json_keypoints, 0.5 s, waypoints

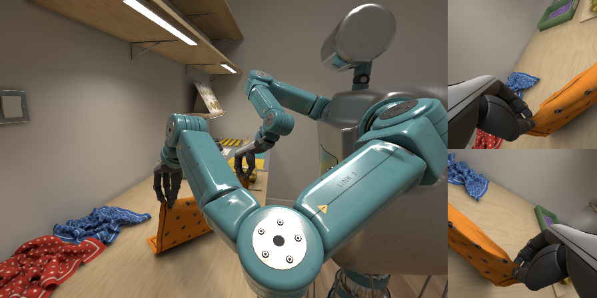R 380 -57 962, 2 -1 -100, 81 -59 2, 0, tips 16 43 122, 21 57 124, 4 58 124. L 551 162 962, 1 -1 -100, -83 56 -1, 0, tips 16 -41 123, 21 -56 125, 4 -55 124. Base. Camera 308 655 1220, 20 -96 -22, -98 -20 1
{"right": {"points": [378.0, -55.8, 1082.2, 372.2, -50.6, 962.0, 388.5, -62.4, 962.4], "thumb": [15.9, 42.6, 122.0], "index": [21.0, 57.5, 124.0], "middle": [3.8, 58.1, 124.1]}, "left": {"points": [550.5, 163.3, 1081.6, 543.1, 167.5, 961.5, 559.7, 156.4, 961.7], "thumb": [16.2, -41.1, 122.9], "index": [21.4, -55.6, 124.8], "middle": [4.1, -55.5, 123.9]}, "base": [0.0, 0.0, 0.000]}

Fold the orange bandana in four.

{"right": {"points": [355.0, -36.8, 1041.9, 342.9, -26.8, 922.5, 359.0, -38.6, 921.6], "thumb": [15.9, 48.5, 120.0], "index": [20.5, 53.2, 123.0], "middle": [4.0, 56.6, 123.9]}, "left": {"points": [527.6, 181.1, 1041.8, 514.0, 191.4, 922.6, 530.8, 179.9, 921.4], "thumb": [16.2, -48.4, 120.5], "index": [20.7, -47.8, 121.9], "middle": [4.2, -53.1, 122.9]}, "base": [0.2, -0.3, 0.000]}
